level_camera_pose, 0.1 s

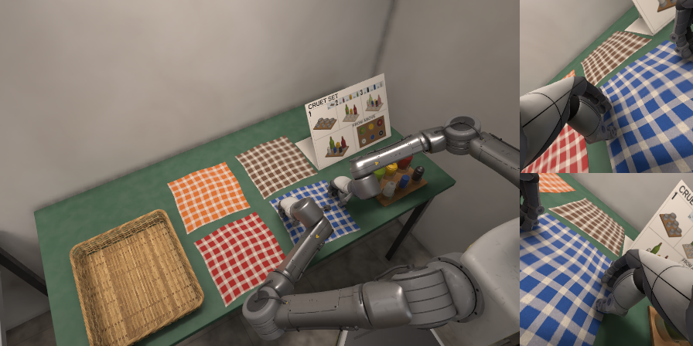R 288 1134 775, 0 100 0, -43 0 90, 34, tips 14 26 134, 25 76 136, 6 76 135, -11 77 132. L 106 1132 689, 0 100 -2, 43 -2 -90, 35, tips 14 -25 134, 25 -76 135, 7 -76 135, -11 -77 131. Base. Camera 1165, -1 78 63, 100 1 0
R572783444500600500457500590034t500500500i500500500m500500500r500500500 L526783422500600498543498410035t500500500i500500500m500500500r500500500 B500500500

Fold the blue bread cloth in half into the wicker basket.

R573785442498600504457496590034 L527785420498600503543503410034t500499500
